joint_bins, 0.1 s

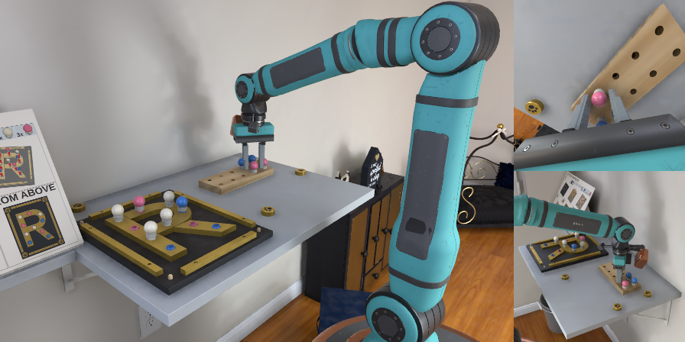R joints 15 -6 116 0 70 30, 558 -135 44, 0 0 -100, 71 71 0, 34. Camera -68 849 437, 50 -80 -33, -85 -53 1

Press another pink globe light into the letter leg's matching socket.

128 128 128 128 128 128 0
